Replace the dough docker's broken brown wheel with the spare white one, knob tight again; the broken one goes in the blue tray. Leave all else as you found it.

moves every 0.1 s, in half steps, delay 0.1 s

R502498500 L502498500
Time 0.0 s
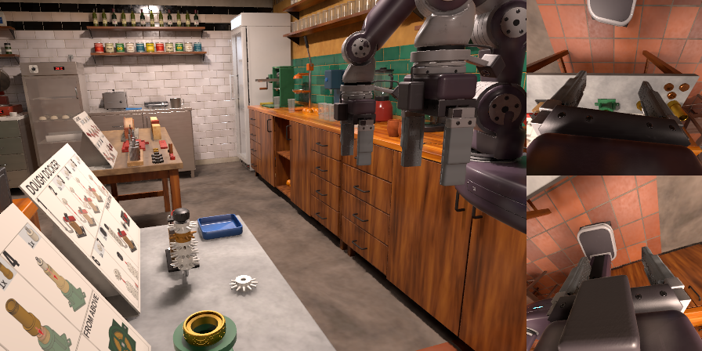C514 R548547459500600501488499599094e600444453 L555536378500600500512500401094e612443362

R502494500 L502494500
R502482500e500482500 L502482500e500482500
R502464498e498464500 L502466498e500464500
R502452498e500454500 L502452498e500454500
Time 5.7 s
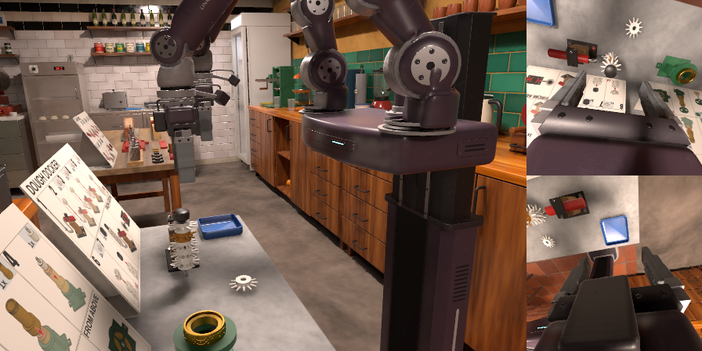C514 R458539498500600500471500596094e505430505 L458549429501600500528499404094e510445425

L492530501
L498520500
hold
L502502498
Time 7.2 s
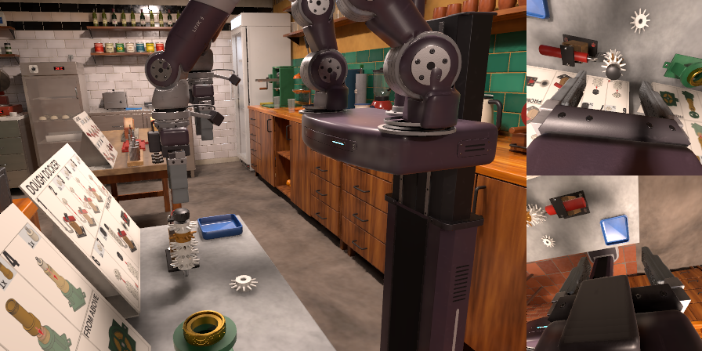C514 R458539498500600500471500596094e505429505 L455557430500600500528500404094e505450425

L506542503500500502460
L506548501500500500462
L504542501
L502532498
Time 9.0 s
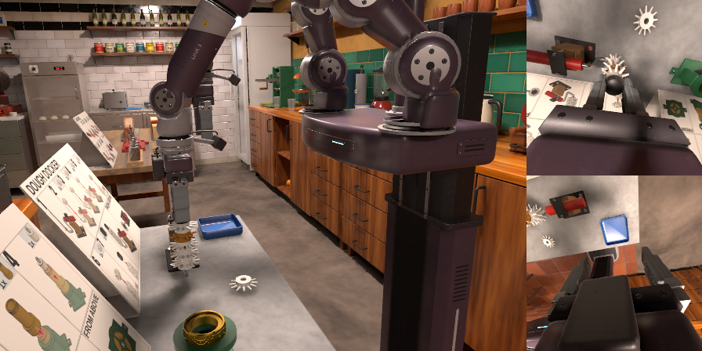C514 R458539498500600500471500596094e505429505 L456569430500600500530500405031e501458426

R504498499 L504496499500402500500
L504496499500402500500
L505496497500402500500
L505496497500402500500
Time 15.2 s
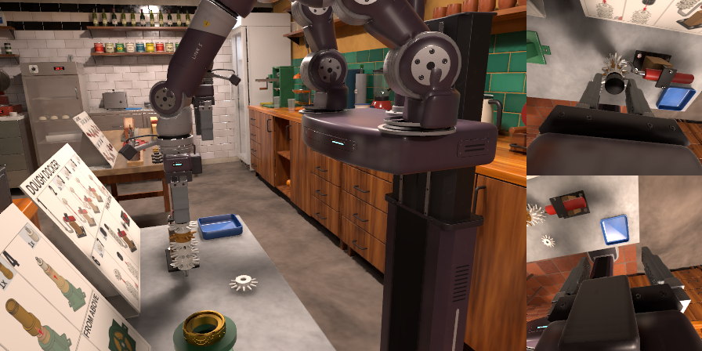C514 R459539498500600500471500596094e505429505 L456569430500600500477500597031e501458426

hold
hold
hold
L502498498500470500500
L502498498500426500500
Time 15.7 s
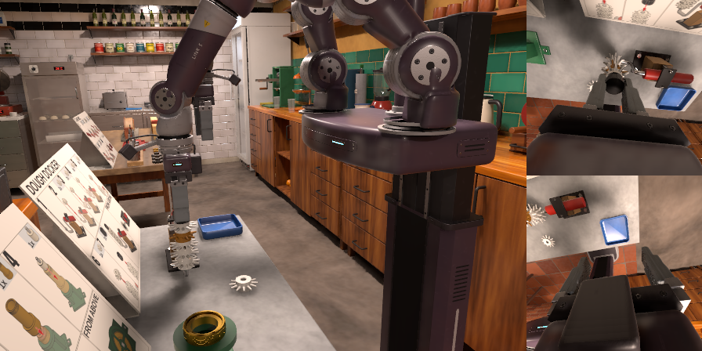C514 R459539498500600500471500596094e505429505 L456569430500600500469500595031e501458426

L502498498500398500500
L502498498500390500500
L502498498500390500500
L503498496502390500500
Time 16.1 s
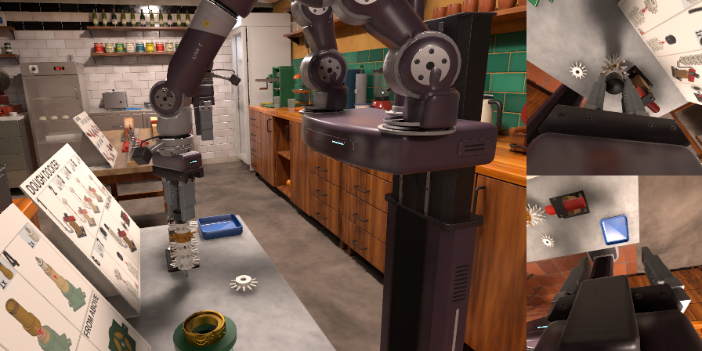C514 R459539498500600500471500596094e505429505 L456569430500600500416500554031e501458426

L505498497502390500500
L505498497500390500500
L505498497500388500500
L505498497500388500500
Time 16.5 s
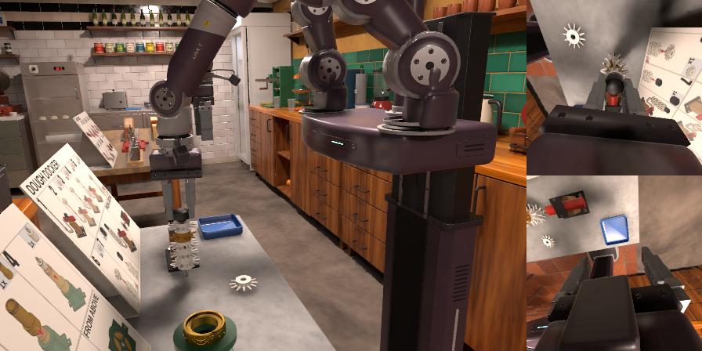C514 R458539498500600500471500596094e505429505 L456569430500600500406500466031e502458426

L505498497500390500500
L505498497500390500500
L507498497500388500500
L507498497502388500500
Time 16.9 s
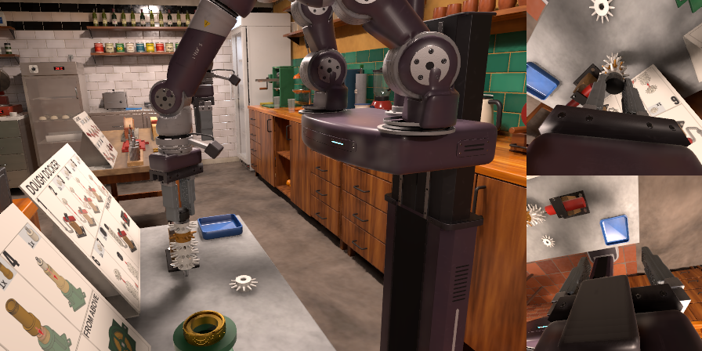C514 R458539498500600500471500596094e505429505 L456569430500600500451500413031e502458426

L507498497502390500500
L506498499500390498500
L506498499502390498500
L506498499502388498500
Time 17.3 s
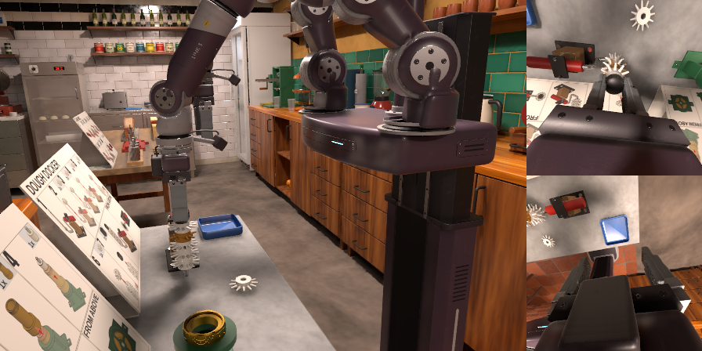C514 R458539498500600500471500596094e505429505 L456569430500600499530499405031e502458426

L506498499502390498500
L506498499502390500500
L506498499502390500500
L506498499502388500500
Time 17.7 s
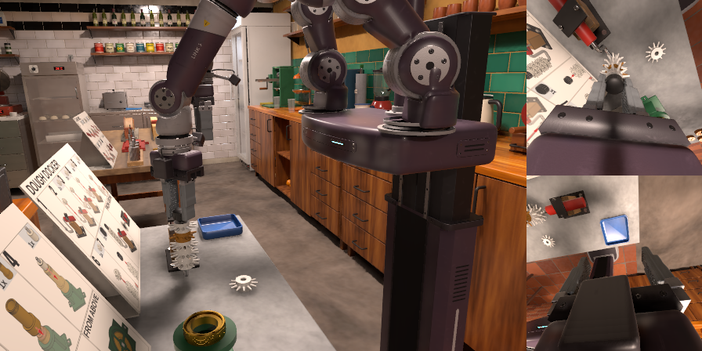C514 R458539498500600500471500596094e505429505 L456569430500600499590500457031e502458426

L506498501502388500500
L504498501502388500500
L504498501500390500500
L504498501500390500500
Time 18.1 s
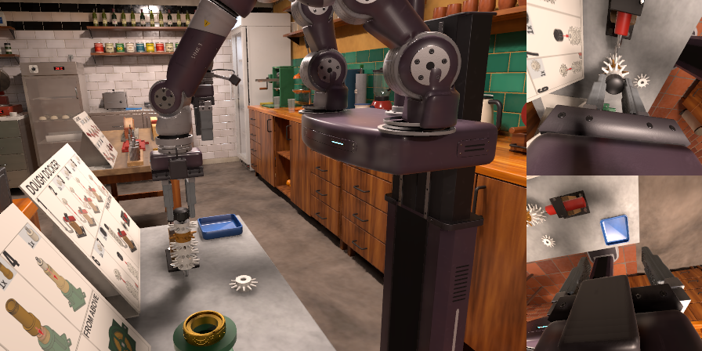C514 R459539498500600500471500596094e505429505 L456569430500600500593500537031e502458426

L504498501502390500500
L504498501500390500500
L504498501500418500500
L502498498500462500500
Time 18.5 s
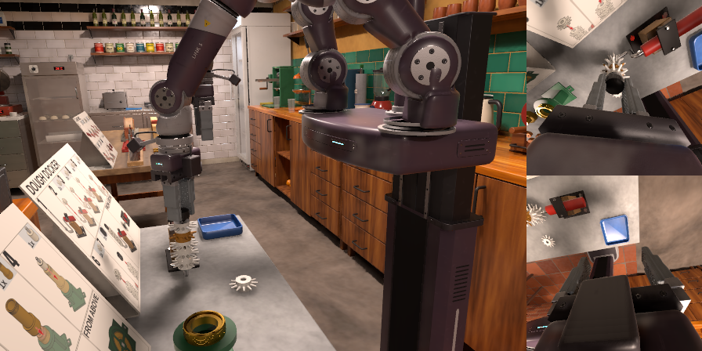C514 R459539498500600500471500596094e505429505 L456569430500600500539500592031e502458426

L502498498500490500500
hold
L502498498500500500513
hold
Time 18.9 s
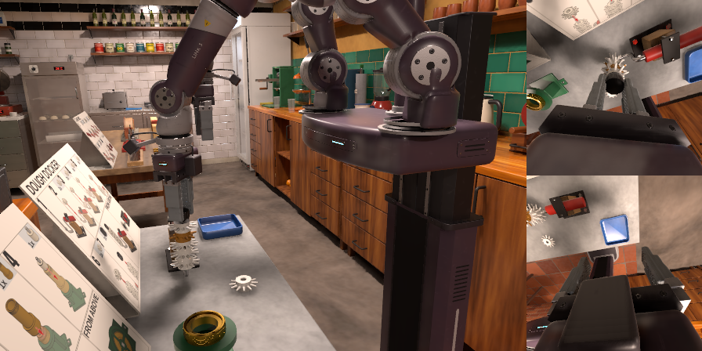C514 R459539498500600500471500596094e505429505 L456569430500600500530500595032e502458426

hold
L502498500500528500500
L502498500500572500500
L502498500500602500500
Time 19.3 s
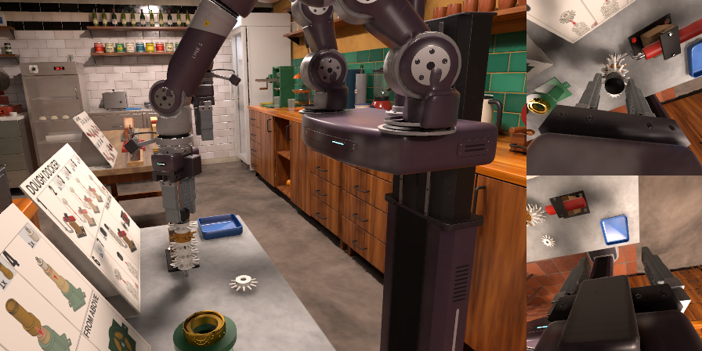C514 R459539498500600500471500596094e505429505 L456568430500600500544500590044e502458426

L504498499500612500500
L502498498500612500500
L502498498500610500500
L502500500500610500500
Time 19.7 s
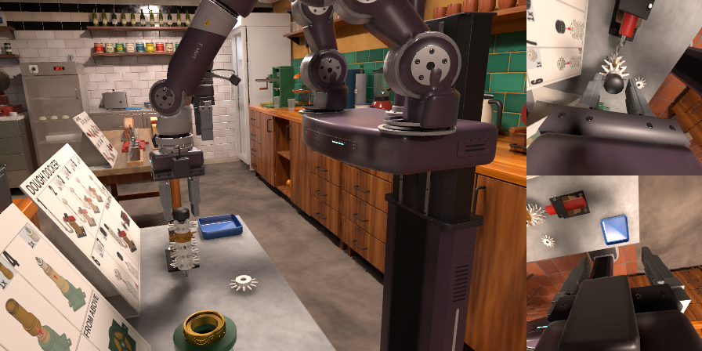C514 R459539498500600500471500596094e505429505 L456568430500600499595500530044e502458426

L502500500502610500500
L502498500500610500500
L502498498500610500500
L504498499500610500500
